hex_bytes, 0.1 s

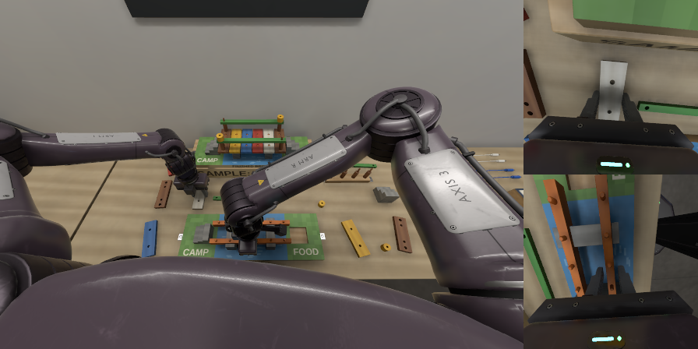R -36 591 135, 0 100 0, 1 0 -100, 26. L -253 641 332, 0 100 0, 100 0 0, 40. Base. Head 8 56. Camera 656, 0 83 56, 100 0 0

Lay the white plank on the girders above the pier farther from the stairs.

8018007C4800800800C347FC8107CC7FE7F9800BA8800800800800800
